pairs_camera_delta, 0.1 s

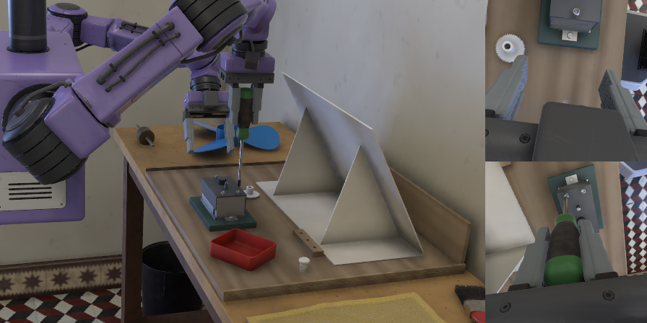R 2 -87 1506, -7 94 34, -97 2 -25, 30. L -70 -32 1701, 9 97 -24, -96 2 -27, 78. Base. Camera 1486, 7 -94 -34

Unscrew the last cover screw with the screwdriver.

R: position x=-1 y=-1 z=+0 rotation rx=-2.4 ry=+32.9 rz=+11.8 grip=-30 | L: position x=+0 y=+0 z=+0 | base forward=+0 left=+0 turn_left=+0.0
